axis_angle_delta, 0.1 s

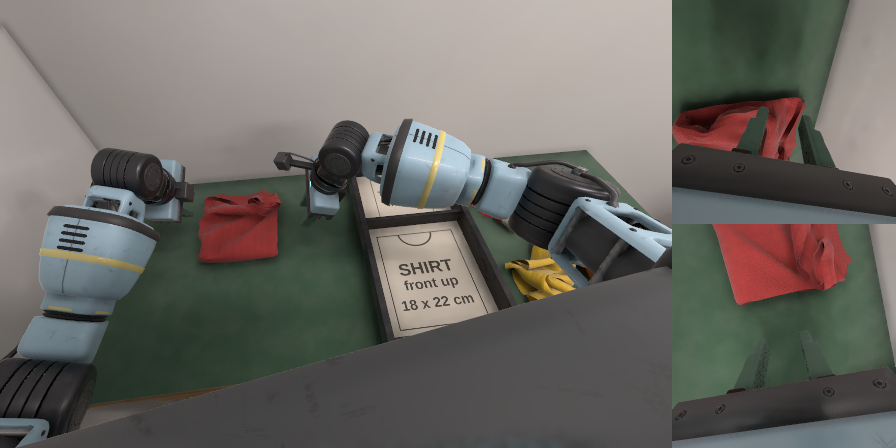R 558 -69 893, 24 32 -91, 97 -17 20, 38. L 649 177 895, 49 -8 -87, 84 -23 49, 38. Base. Head -15 52. Camera 130 -20 1398, 59 -16 -79, -26 -97 0

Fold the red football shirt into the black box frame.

right position: 0.0 0.0 0.0
left position: -0.2 0.0 -0.1; rotation: 0.51 0.06 -0.86 5.2
